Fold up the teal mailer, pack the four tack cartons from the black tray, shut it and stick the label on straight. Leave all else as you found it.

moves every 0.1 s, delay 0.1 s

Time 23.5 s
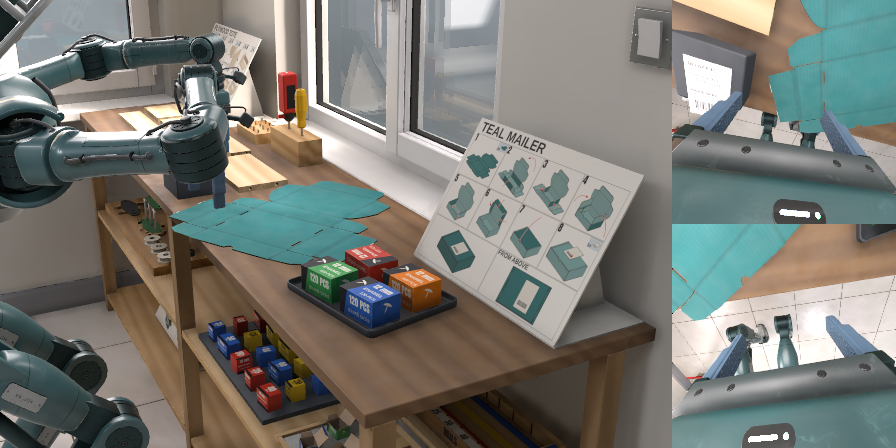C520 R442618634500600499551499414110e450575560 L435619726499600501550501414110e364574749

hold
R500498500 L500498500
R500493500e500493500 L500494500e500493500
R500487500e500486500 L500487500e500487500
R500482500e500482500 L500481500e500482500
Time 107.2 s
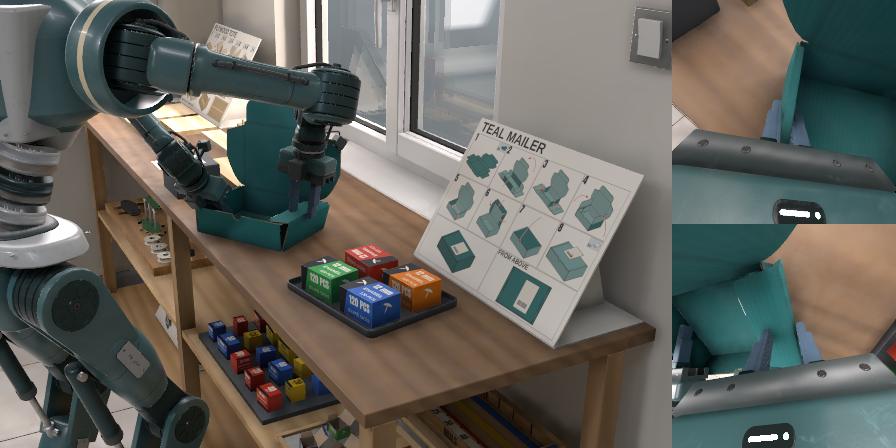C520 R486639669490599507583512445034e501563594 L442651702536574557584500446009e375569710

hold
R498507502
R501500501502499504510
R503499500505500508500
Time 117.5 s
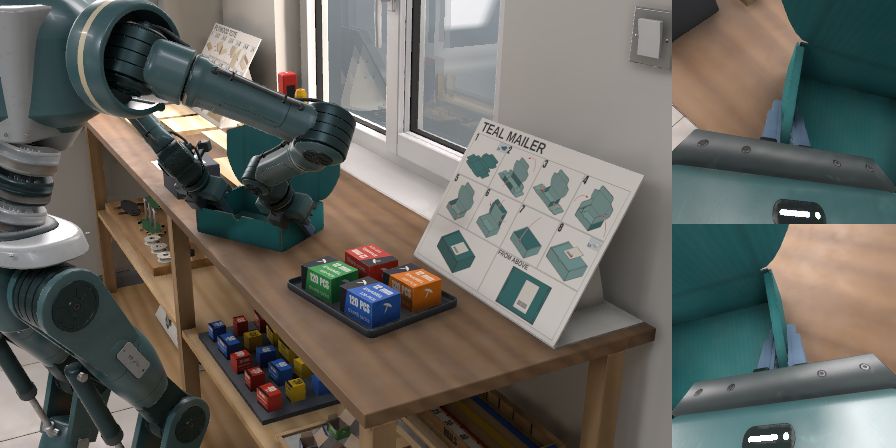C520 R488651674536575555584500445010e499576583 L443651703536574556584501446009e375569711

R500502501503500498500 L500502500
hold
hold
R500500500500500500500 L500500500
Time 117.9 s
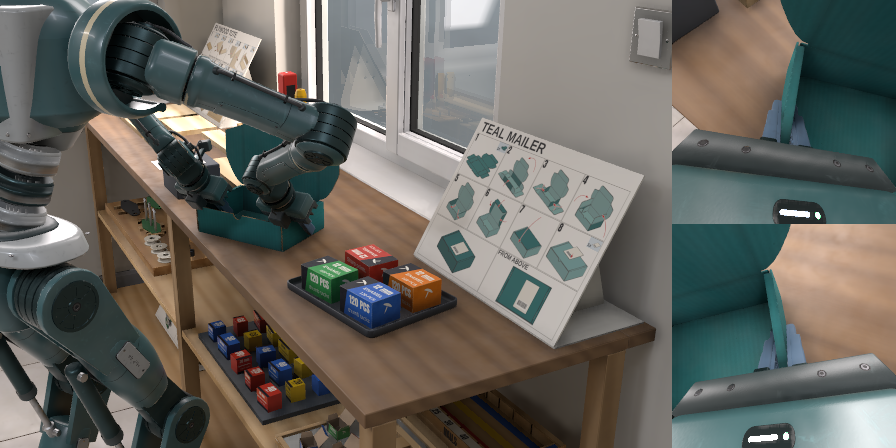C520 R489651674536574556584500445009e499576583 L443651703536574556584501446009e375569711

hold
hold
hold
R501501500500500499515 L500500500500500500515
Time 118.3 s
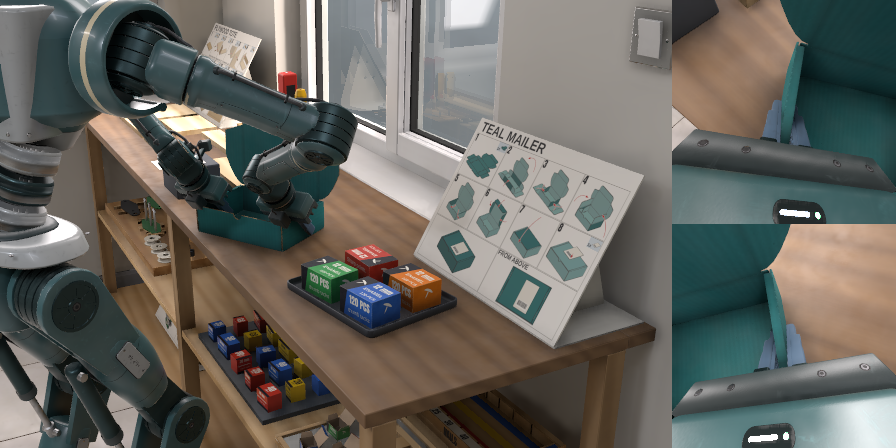C520 R489650674536574556584500445009e499576583 L443651703536574557584500446009e375569711

hold
R500501500 L500502500
hold
hold
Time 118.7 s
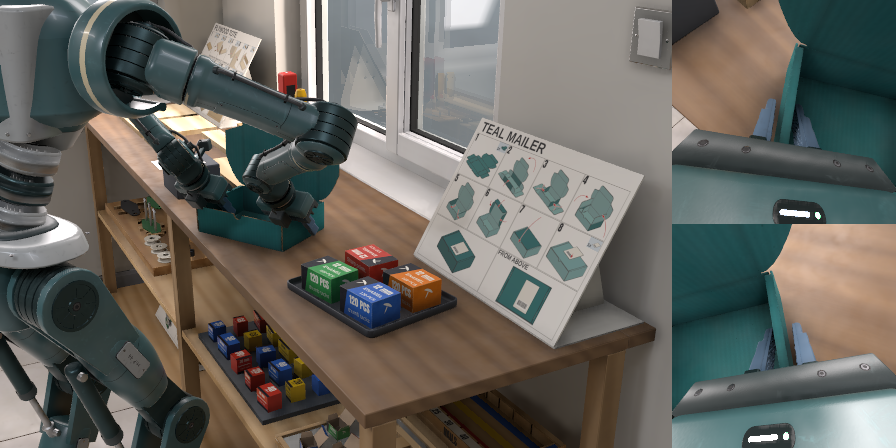C520 R489650674537574556584500445024e499575583 L443651703536574556584500446024e375569711

R498496498501501500500 L498496497499500501500
R494488493500501500500 L496486492497500502500
R492479489497501501500 L493476489494501503500
R493473487494501503500 L491470488492501504500e492477511
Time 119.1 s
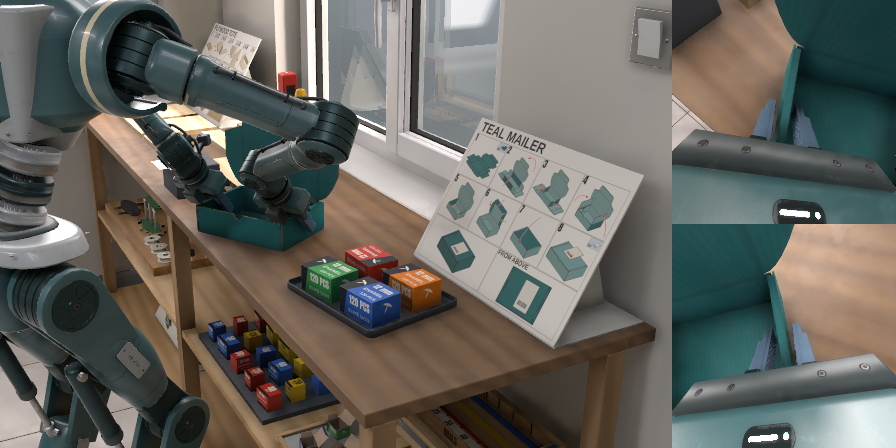C520 R486645671537575554583500444024e500573581 L441645700534578552584500445024e373565713

R495470486490501506500 L490468491490501505500e490473512
R498469484487501508540 L489466495487501507534e484473513
R503476475488502508540 L487469502484501505500e473475515
R508488464491505506540 L487476509483502501500
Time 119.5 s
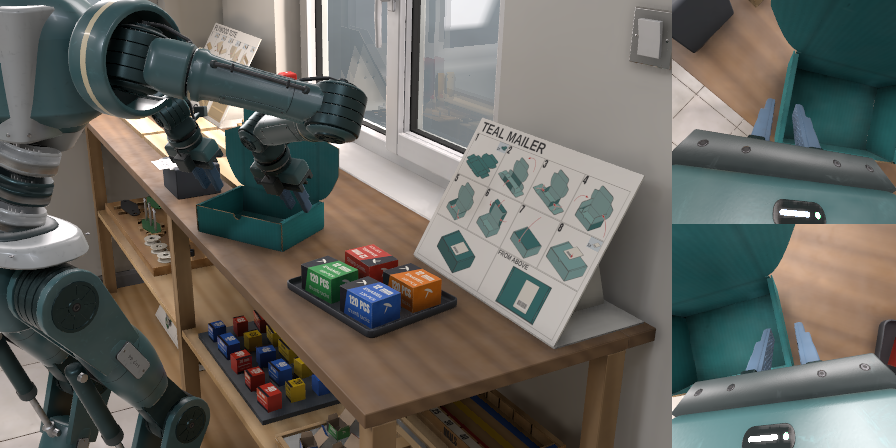C520 R485632663529587541582500443039e503563576 L436631698527589535583497444035e365553720

R512499456494507505540 L487482515483503497500
R514503454496508504540 L487485518483503495500
R515504454496509504540 L486485518483503495500
R515504454496509504535 L486485518483503495500
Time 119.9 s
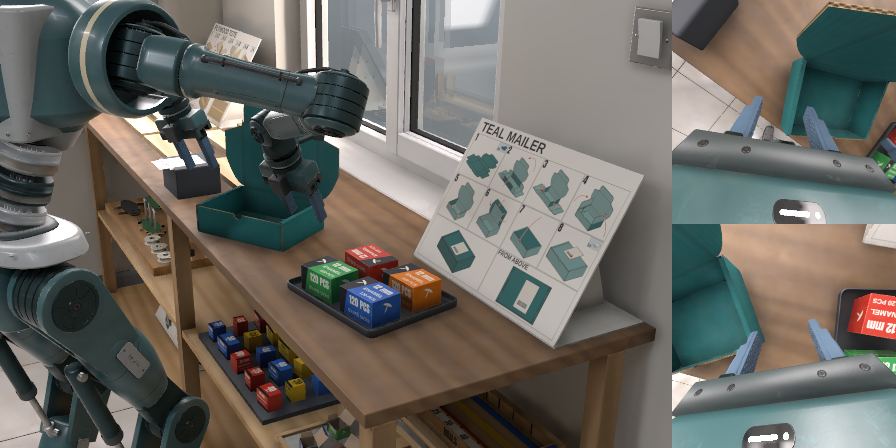C520 R491633643527591531575501433075e501558559 L430623705533594509580478444058e345549725

R514504453496508503500 L487486519483503495500
R512503453496508503500 L487486520484503495500
R509501453497507503500 L487487518485503496500
R505500453497506502500 L489488515486503496500
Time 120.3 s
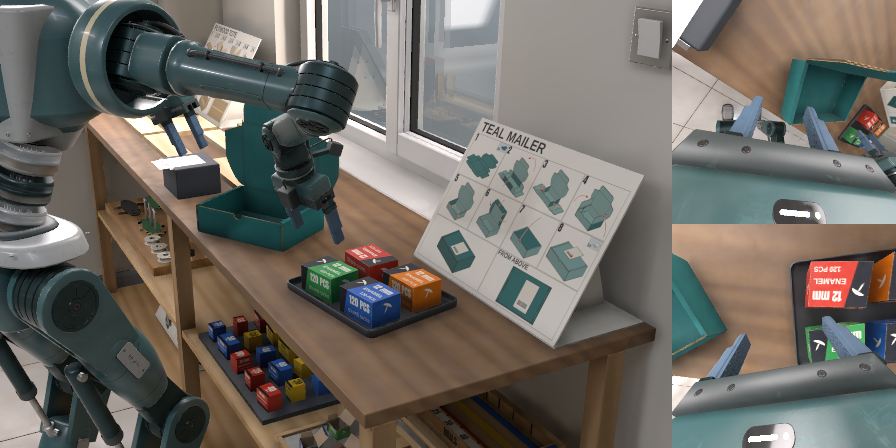C520 R495634622525594524566501425101e495550542 L424617713539591484575459449058e330549725

R503499457497505502500 L491491511489502497500
R501498465498504502500 L494495507493501498500
R500499474499503501500 L497498503496501499500
R501500484499502500500
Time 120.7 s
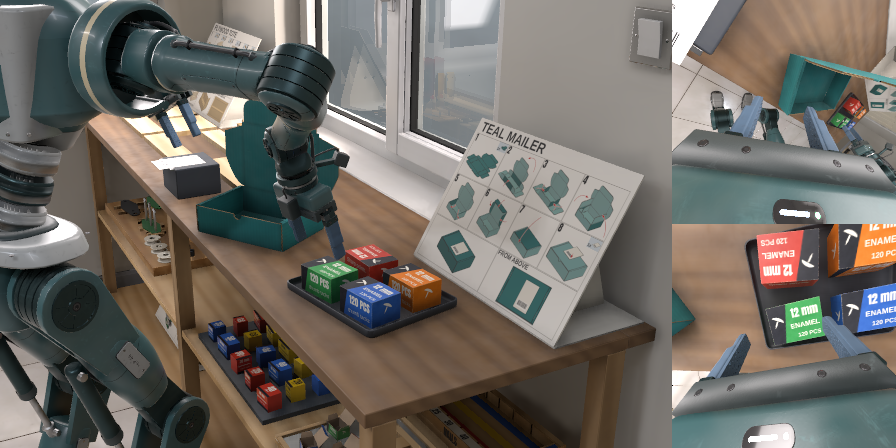C520 R496633605524595519561501420101e487543530 L421614717542586471572449453058e325551725

R501500492
R500500497
hold
hold
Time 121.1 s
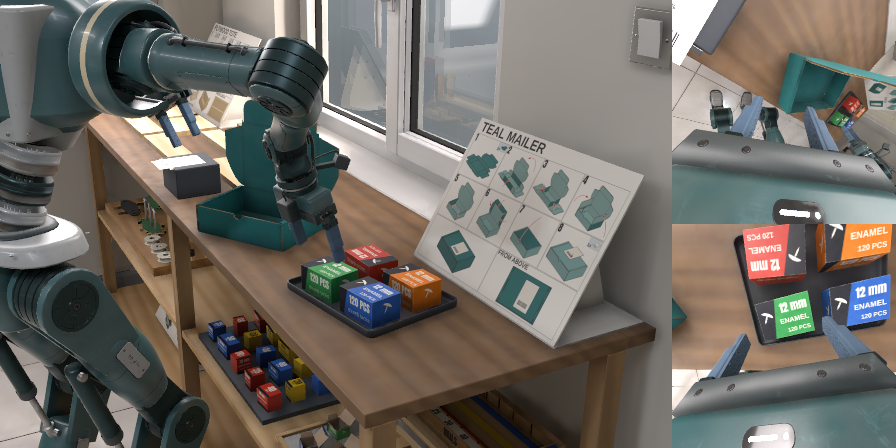C520 R496633604524595519560500420101e486542529 L421614717541586472572450453058e325551725

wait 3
L499500500
hold
hold
R501502501
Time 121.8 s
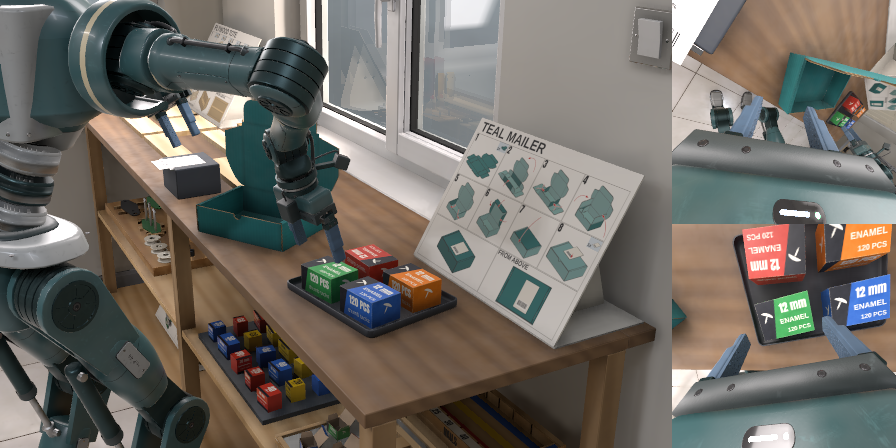C520 R496633604524595519560500420101e486542529 L421614717541586472572450453058e325551725

R505509503499500502500
R508517504498500503500
R507519504
R504518503
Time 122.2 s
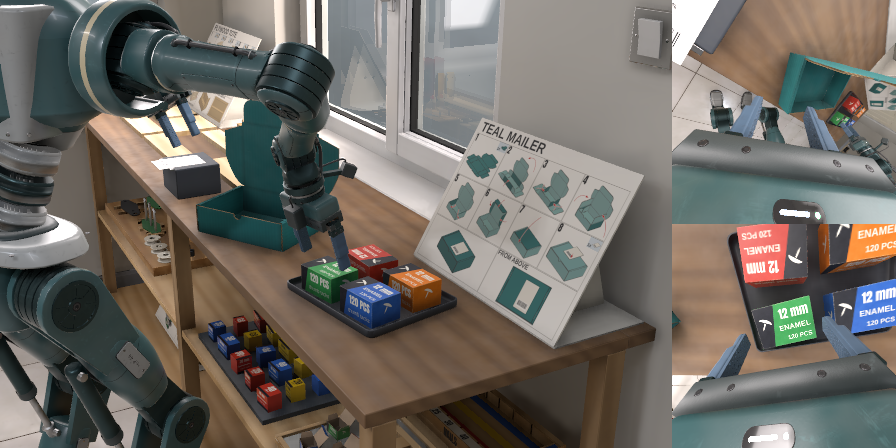C520 R498639605522596517560501420101e489545533 L421614717541586472572450453058e325551725

R502515501
R501511500
R500506501
R500502500499499500500
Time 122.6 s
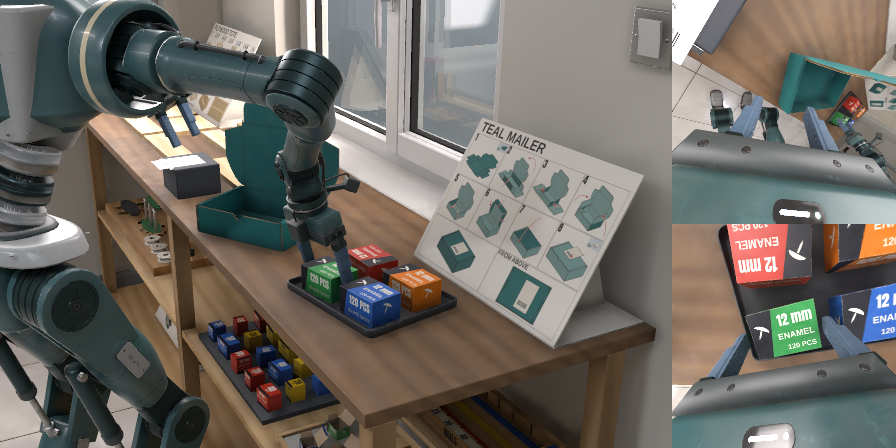C520 R499645606522596517561500420101e491547535 L421614717541586472572450453058e325551725

hold
R500499500500500500497
hold
hold
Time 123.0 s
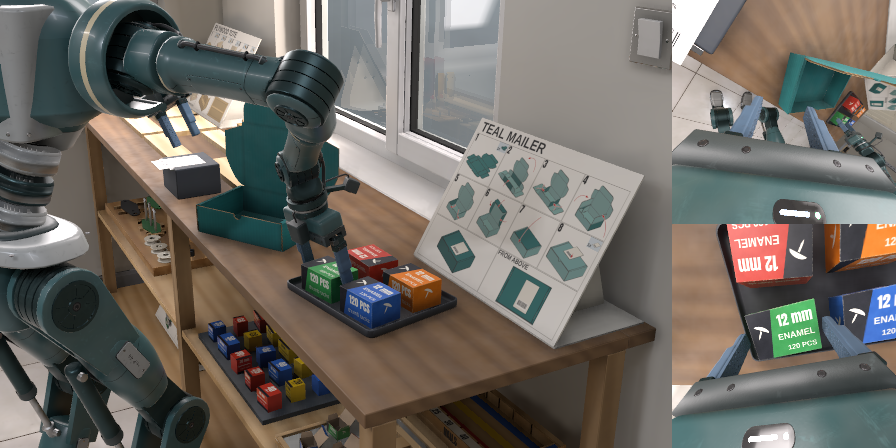C520 R499644606522596517561500421101e491547535 L421614717541586472572450453058e325551725

hold
hold
hold
R501500500500500500497
hold
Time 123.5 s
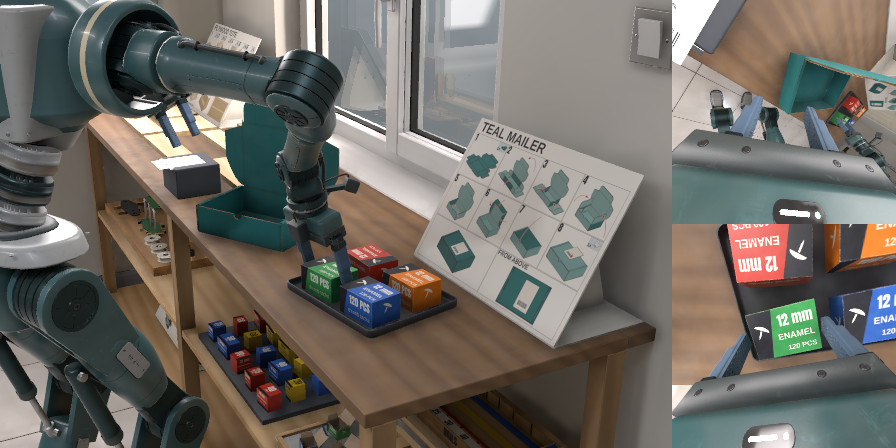C520 R499644606522596517561500421095e491547535 L421614717541586472572450453058e325551725

R500500500500500500497
hold
R500501500500500500497
hold
